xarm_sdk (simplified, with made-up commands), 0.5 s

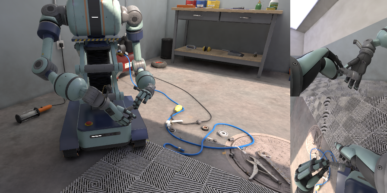R 440 113 376, -66 71 -24, 58 27 -77, 0, tips 64 96 80, 23 80 105, 4 84 111, -13 78 105. L 445 150 399, 65 -58 -49, -63 -5 -78, 0, tips 15 -37 124, 25 -58 126, 6 -43 122, -10 -43 56. Camera 1337 -36 844, -89 23 -39, 24 97 3
right.set_servo_cartesian([439.9, 112.8, 375.7, -107.7, -36.2, 53.3])
right.set_gripper_position(0)
right.move_thumb(64.0, 95.8, 80.0)
right.move_index(23.0, 80.4, 104.9)
right.move_middle(4.5, 84.3, 111.2)
right.move_ring(-13.2, 78.2, 105.4)
left.set_servo_cartesian([445.0, 150.3, 399.0, -122.0, -23.3, -117.7])
left.set_gripper_position(0)
left.move_thumb(15.1, -37.0, 124.3)
left.move_index(25.4, -57.9, 125.9)
left.move_middle(6.1, -42.7, 122.4)
left.move_ring(-10.0, -42.8, 55.9)

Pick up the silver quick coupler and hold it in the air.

right.set_servo_cartesian([414.2, 132.8, 372.5, -107.6, -36.2, 53.3])
right.move_thumb(64.1, 95.7, 80.0)
right.move_index(23.1, 80.4, 104.9)
right.move_middle(4.4, 84.2, 111.1)
right.move_ring(-13.2, 78.1, 105.3)
left.set_servo_cartesian([445.2, 149.5, 399.4, -122.0, -23.3, -117.7])
left.move_thumb(18.8, -58.9, 115.9)
left.move_index(20.4, -40.2, 118.8)
left.move_middle(4.7, -37.1, 118.8)
left.move_ring(-9.9, -42.4, 56.2)
